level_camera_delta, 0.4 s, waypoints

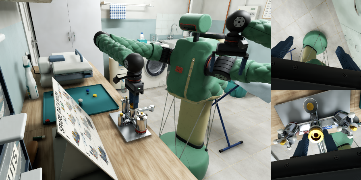R 0 407 742, 0 100 0, -44 0 90, 37. L 415 227 743, 0 100 1, -96 0 29, 110. Base. Camera 1384, 1 41 91, 100 -2 0

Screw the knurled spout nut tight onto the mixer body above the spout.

R500505500500511500463 L500500500500500500500 B500500500
